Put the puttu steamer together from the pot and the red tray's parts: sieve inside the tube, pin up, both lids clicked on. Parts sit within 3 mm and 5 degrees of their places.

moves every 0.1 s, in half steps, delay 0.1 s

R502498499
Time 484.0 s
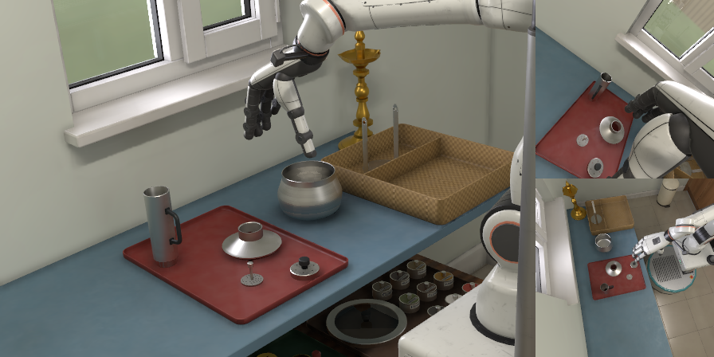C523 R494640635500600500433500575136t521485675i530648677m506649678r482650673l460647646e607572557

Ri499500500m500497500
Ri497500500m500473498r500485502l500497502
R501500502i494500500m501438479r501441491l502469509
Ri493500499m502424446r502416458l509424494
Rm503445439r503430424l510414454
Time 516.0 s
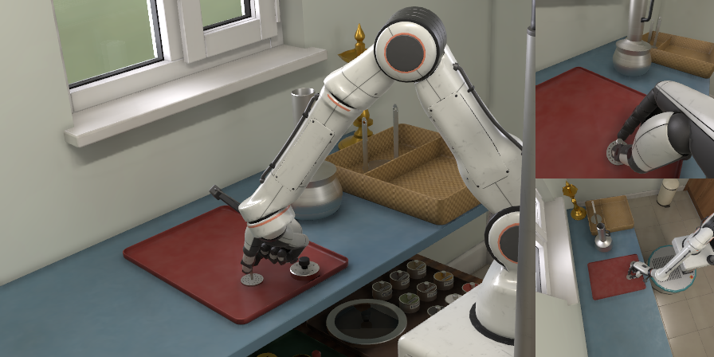C523 R474714649458586527555500584000t522552678i523582679m509562606r486557593l469555585e551583580

Rt501515494i502486494m500499495r500500496l501501496
Rt502516495m500500495r500500496
Ri502486495m500500495r500500496l501501496
R503496501m500500495r500500496
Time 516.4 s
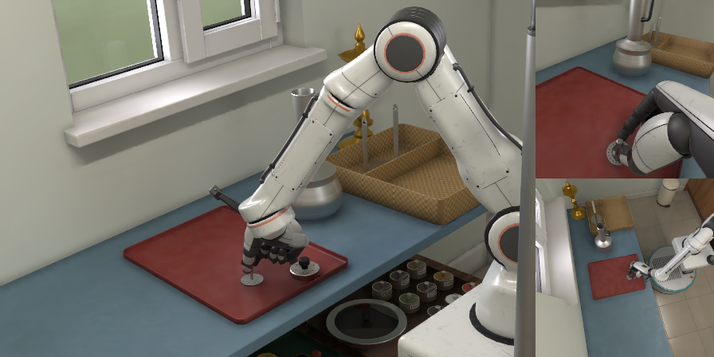C523 R474715649458587527555500584000t521552676i523580678m509562600r486557589l470556581e551583580

R503482501m500500496r500501496l501501497
R503464501m500500496r500501496l500501497
R504438505500502500500m500500496r500501496l500501497
R507416510500504500500
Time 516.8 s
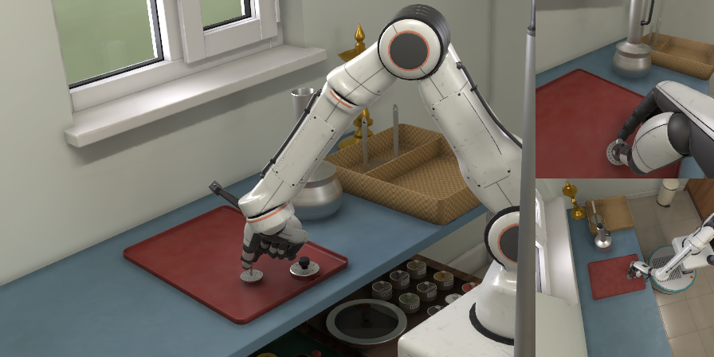C523 R474709649458587527555500584000t521552676i523580678m509562595r486558584l470558576e555580579

R509404520500504500500m500500496r499501497l500501497
R515398533500506500500
R520400544500506500500m500501497r499502498l500501498
R522406549500508500500
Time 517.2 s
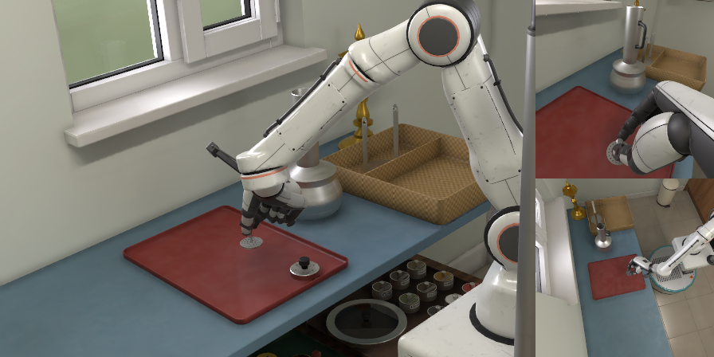C523 R477688655459587529558500582000t521552676i523580678m510562591r486559581l469559573e568575576

R525412555500508500500
R527416560500508500500m500501499r500502499
R531420567501510502500
R532422571503510501500
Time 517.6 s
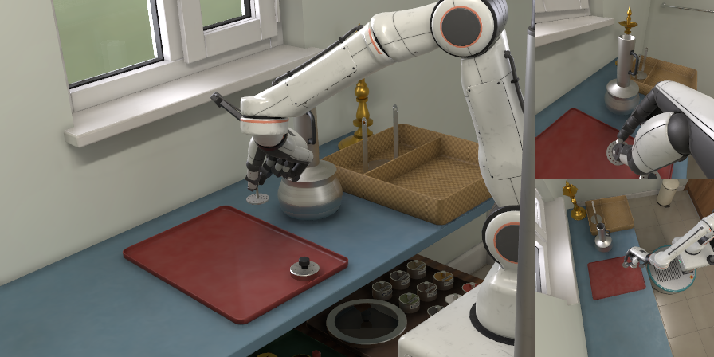C523 R482669668461587531562501578000t521553676i523580678m510564589r486561580l469559573e574573576

R532428571502510499500
R533428577502510499500
R534434579502510499500
R537436580503510501500
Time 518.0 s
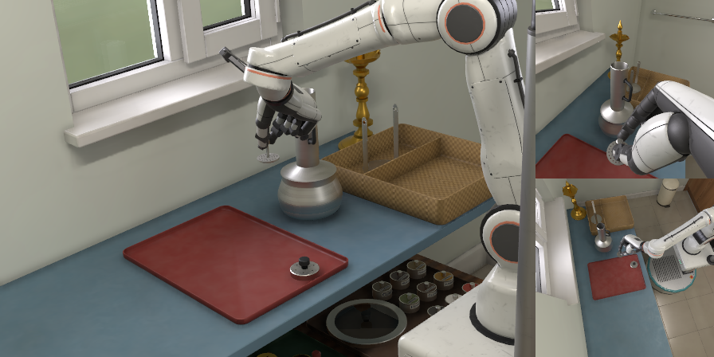C523 R489653684463587533568500574000t521553676i523580678m510564589r486561580l469559573e575573579

R537442580503510501500
R538442584502508499500
R538446588502508499500
R540450587503508501500
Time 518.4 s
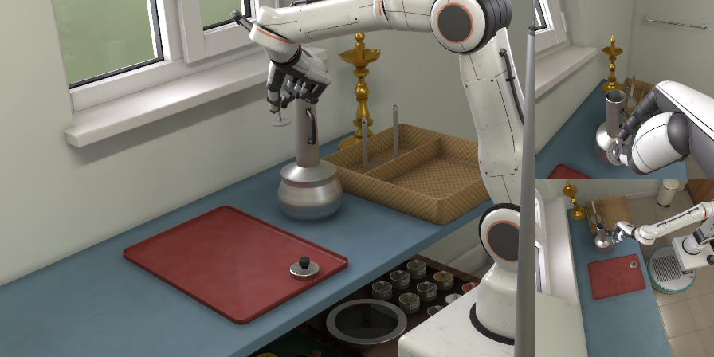C523 R497641703466587535572500569000t521553676i523580678m510564589r486561580l469559573e573575586

R541458589503508501500
R542464591503506501500
R538478584503504501500
R532490571
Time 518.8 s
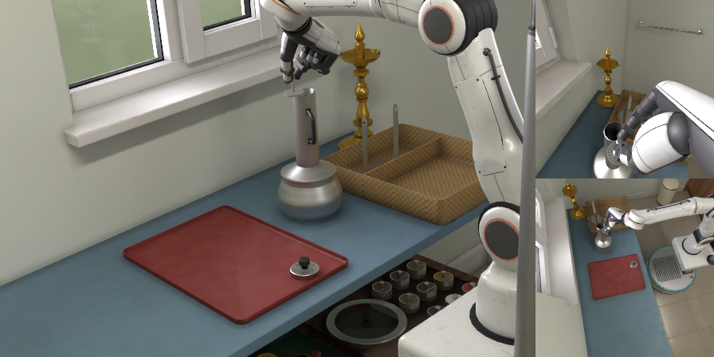C523 R504633720467587537575501566000t521553676i523580678m510564589r486561580l469559573e571578593

R520508544
R512518521
R505514506
hold
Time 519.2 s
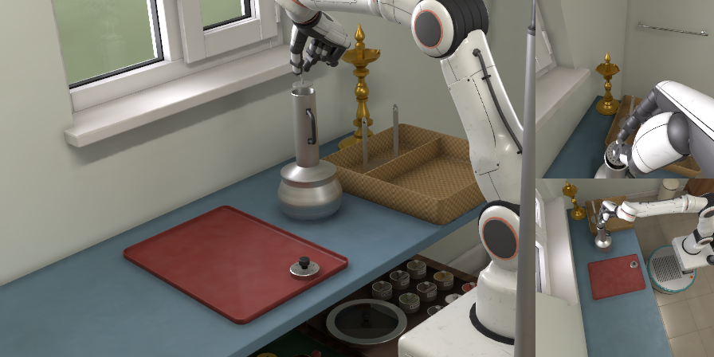C523 R509635732467587537576501565000t521553676i523580678m510564589r486561580l469559573e570581600

hold
hold
hold
hold
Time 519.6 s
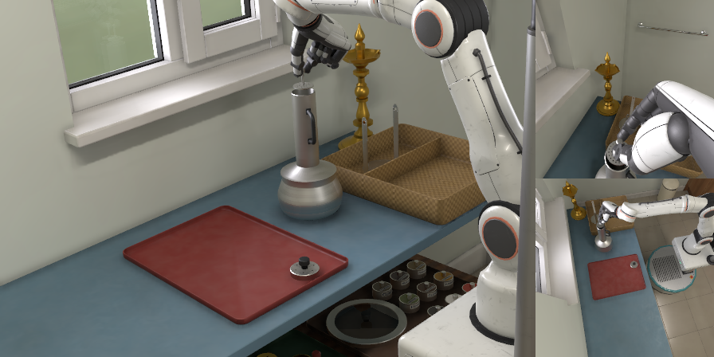C523 R509635732467586538576500565000t521553676i523580678m510564589r486561580l469559573e570581599

R500498496
hold
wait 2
R502500499
R502502499
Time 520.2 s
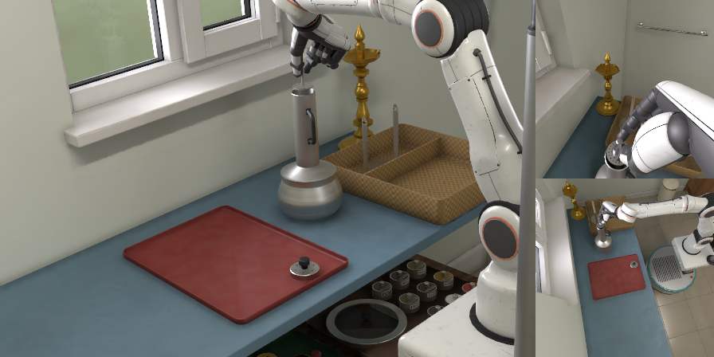C523 R509635732467586538576500565000t521553676i523580678m510564589r486561580l469559573e570581599

R502506499
R501506497
R501506497
R501506497t503515495
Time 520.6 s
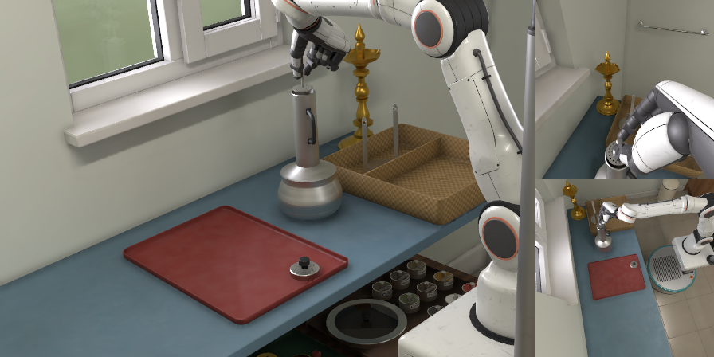C523 R509636732467586538576500565000t521553676i523580678m510564589r486561580l469559573e569581599

R502508499
R502508499
R504508498
R503508497
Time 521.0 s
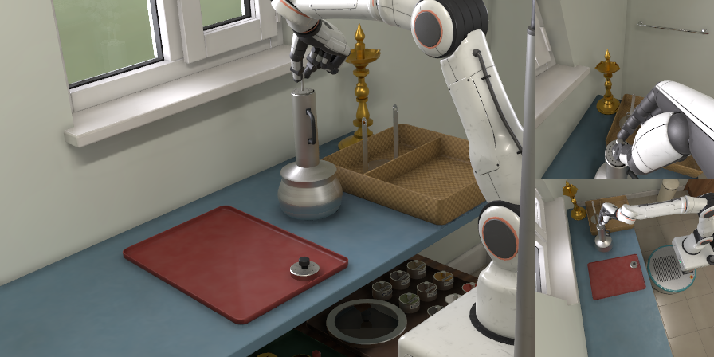C523 R509639732467586538576500565000t522553676i523580678m510564589r486561580l469559573e569581599

R501508497
R501508497
R502508499
R502508499
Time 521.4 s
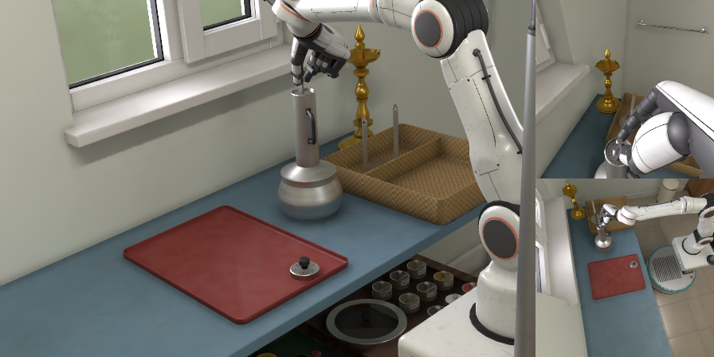C523 R509641732467586538576500565000t522553676i523580678m510564589r486561580l469559573e569581599

R502508499
R502508499
R502506499
R501508497
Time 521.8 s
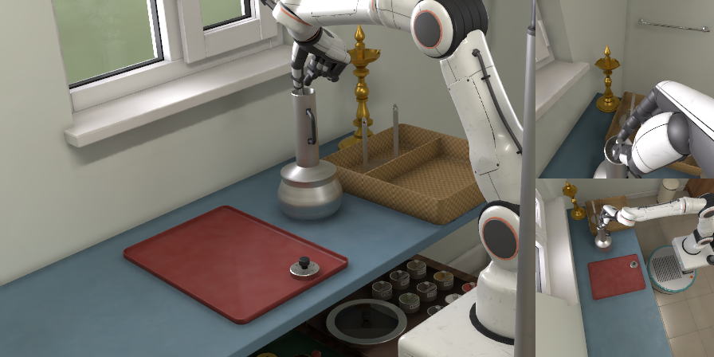C523 R509643732467586538576500565000t522553676i523580678m510564589r486561580l469559573e569581600

R501508497
R501508497
R502506499
hold
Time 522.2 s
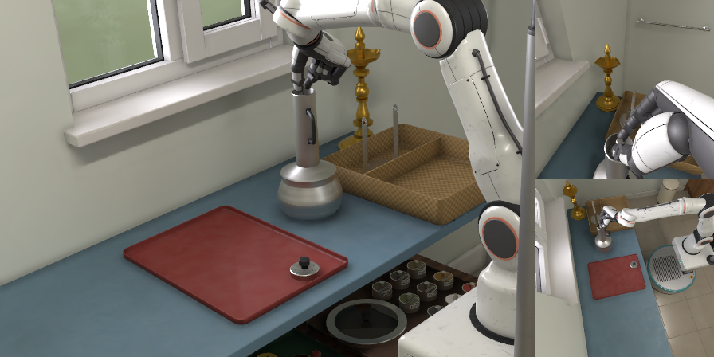C523 R509645732467586538576500565000t522553676i523580678m510564589r486561580l469559573e569581600

hold
hold
Rt501507498i501493498
R501494497t499500500i500499500
Rt500499500i500501500
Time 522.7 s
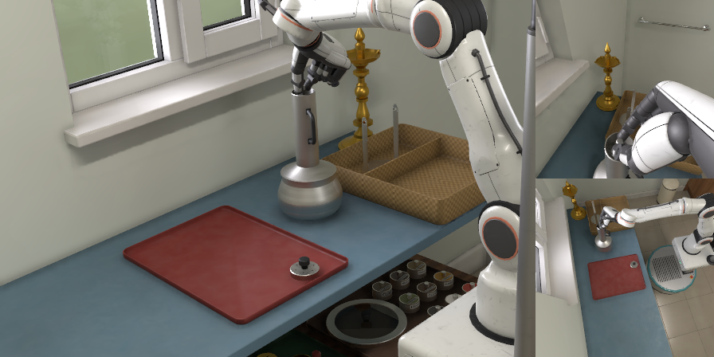C523 R509645732467586538576500565000t522552676i523581678m510564589r486561580l469559573e569581600

R502492499t500499500i500501500
R502482499t501498500i500502500
R503470497t501498500i500503500
R501466488t500492500i499509500m500497504r500497504l501498503
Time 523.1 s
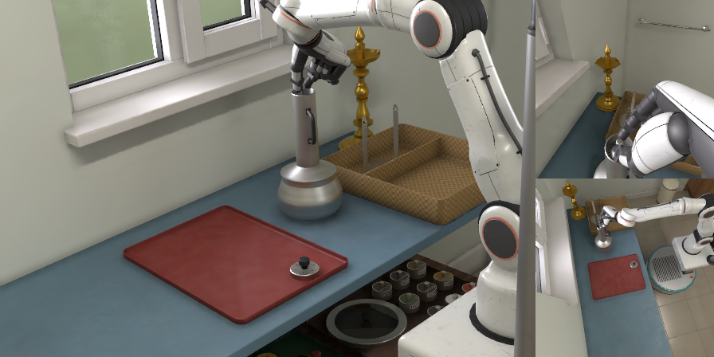C523 R509644732467586538576500565002t522550677i523582678m510564589r486561580l469559573e569581600

R499470478t500487500i499513500m500499505r500496505l501497505
R496488453t500483500i499517500m499499510r500497509l501497508
R494508430499502498500m499500507r500499507
R494522415t499493500m500500504r500500506l501499505
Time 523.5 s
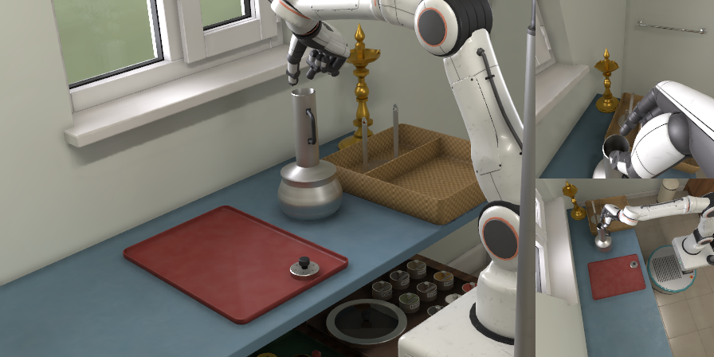C523 R508638727467586538576500565020t522537677i522596678m509562595r486557586l469556578e571579596

R492534407498502501500m500500503
R493544404498502501500m500500503r500500503l500500503
R493550408497504499500m500500503r500500503
R493554413m500500503
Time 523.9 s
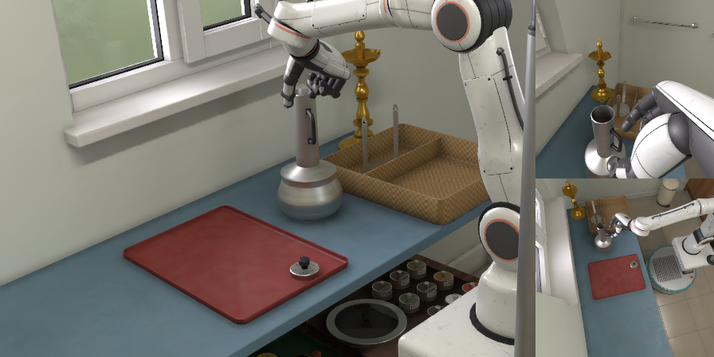C523 R507645707468586539577500564031t521530677i522603678m509562601r486557592l470555583e576574585

R493558413497502499500m500500503
R494564415497502499500m500500503
R494568419497504497500
R494570426
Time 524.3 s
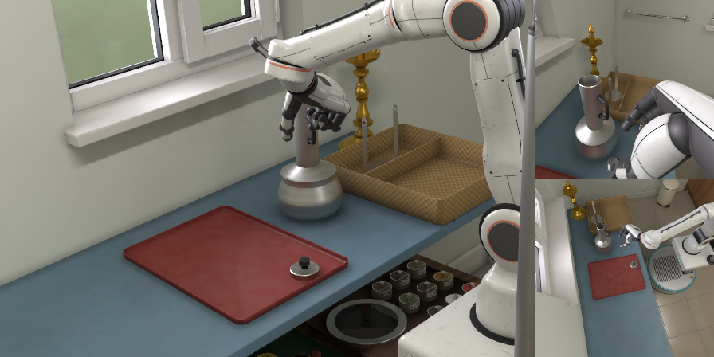C523 R505660686469587540579500562031t521530677i522603678m509562605r486557594l469556584e578573577

R495574427497502499500
R495576432497502499500
R495582436496504500500
R497584440
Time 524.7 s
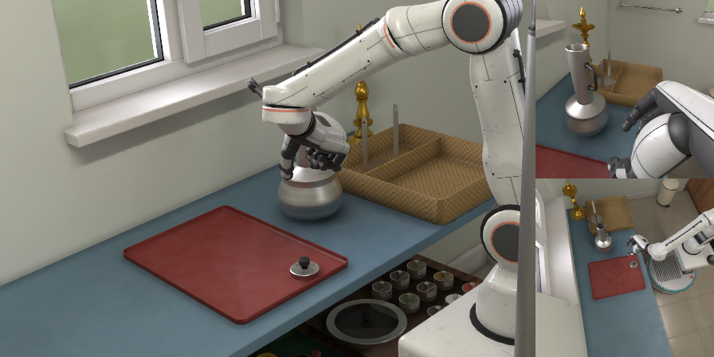C523 R504674672471587540580499560031t521530677i522603678m509562605r486557594l469556584e577573576

R497586444
R496590449497502499500
R498588457
R499578465
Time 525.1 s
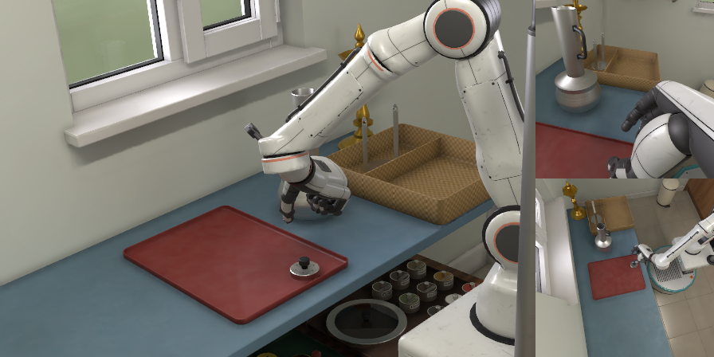C523 R503696659473587540582499558031t521530677i522603678m509562605r486557594l469556584e566576578

R501568473
R501550482
R501532488
R502514495
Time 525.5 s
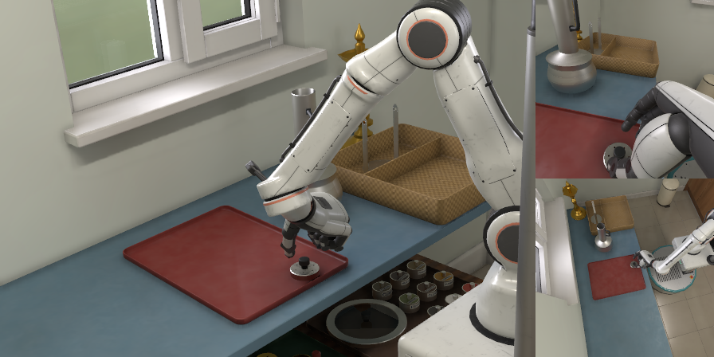C523 R502710653472588540582499558031t521530677i522603678m509562605r486557594l469556584e558579580

hold
hold
hold
hold
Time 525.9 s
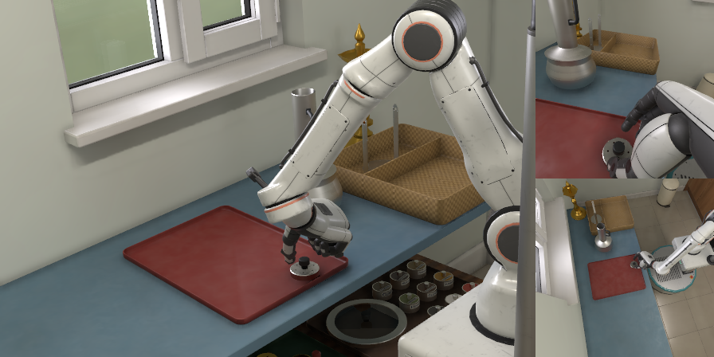C523 R502711653472588539581500558031t521530677i522603678m509562605r486557594l469556584e558579580

R503498501
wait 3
R503506501t500505500i500494500
R503514501
R503520501t500505500i500494500
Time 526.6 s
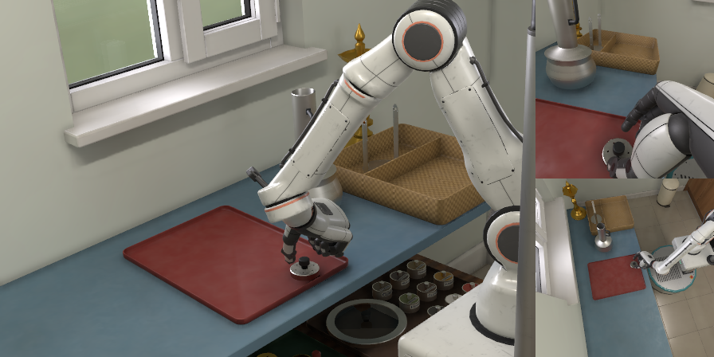C523 R502712653472588539581500558027t521533677i522600678m509562605r486557594l469556584e557580581

R503522501t500504500i500494500
R503518501t500504500i500494500
R502512499t500504500i500494500
R502506499t500504500i500493500
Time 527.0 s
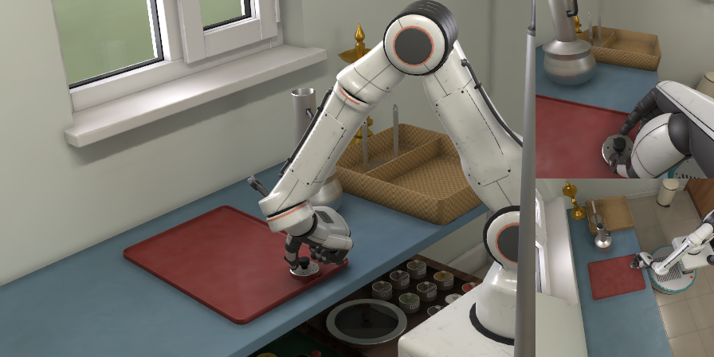C523 R502717654472588539581500558018t521538677i522593679m509562605r486557594l469556584e554581582

Rt500505500i500493500
Rt500505500i500493500
Rt500505500i501493500
Rt500505500
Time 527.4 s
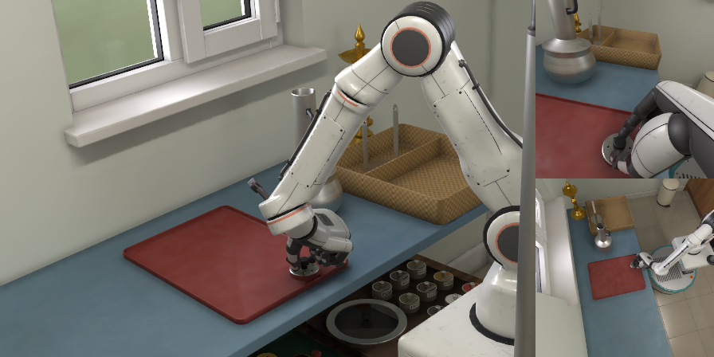C523 R502718653472588539581500558010t522543677i522586679m509562605r486557594l469556584e554582582

Rt500507498i501492497m500500499r500500499l501500499
Rt501514495i502485494m500500495r500500496l501501496
Rt502520493i504479492
Ri503481493m500500495r500500496l501501496
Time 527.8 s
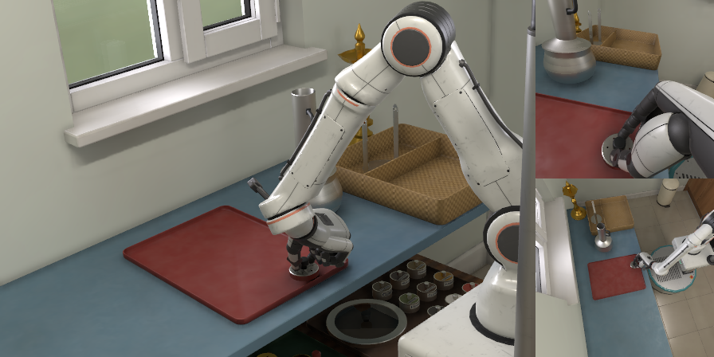C523 R502718653472588539581500558007t521544676i522583678m509562602r486557591l470556582e554582582

Rt502521494i503481493m500500496r500500496l501501497
R502496499t502520494m500500496r500500496l501501497
R502484499m500500496r500501496l500501497
R503466501m500500496r500501496l500501497
